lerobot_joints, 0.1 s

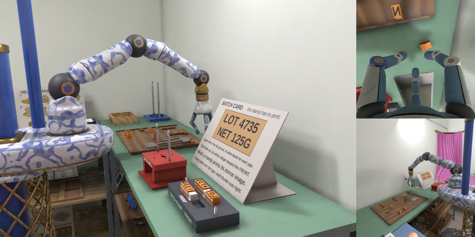R joints -16 57 -17 68 18 54 34, 655 66 94, 4 1 -100, 79 -61 3, 43, tips 0 -29 147, 26 15 147, -25 14 147. Torso joints 579. Base. Camera 102 -1217 422, 31 93 -18, 95 -32 -3
{"j1.pos": -15.6, "j2.pos": 57.2, "j3.pos": -17.2, "j4.pos": 68.3, "j5.pos": 18.1, "j6.pos": 54.5, "j7.pos": 33.6, "grip.pos": 30, "thumb_x.pos": 0.0, "thumb_y.pos": -29.3, "thumb_z.pos": 146.7, "index_x.pos": 25.6, "index_y.pos": 15.0, "index_z.pos": 146.6, "middle_x.pos": -25.2, "middle_y.pos": 14.4, "middle_z.pos": 146.5, "t1.pos": 579.1, "forward.pos": 0.0, "left.pos": 0.0, "turn_left.pos": 0.0}

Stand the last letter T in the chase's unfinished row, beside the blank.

{"j1.pos": -13.9, "j2.pos": 63.9, "j3.pos": -17.5, "j4.pos": 56.4, "j5.pos": 19.0, "j6.pos": 59.0, "j7.pos": 37.5, "grip.pos": 30, "thumb_x.pos": 0.0, "thumb_y.pos": -29.4, "thumb_z.pos": 146.7, "index_x.pos": 25.7, "index_y.pos": 15.1, "index_z.pos": 146.5, "middle_x.pos": -25.4, "middle_y.pos": 14.4, "middle_z.pos": 146.5, "t1.pos": 579.1, "forward.pos": 0.0, "left.pos": -0.1, "turn_left.pos": 0.0}
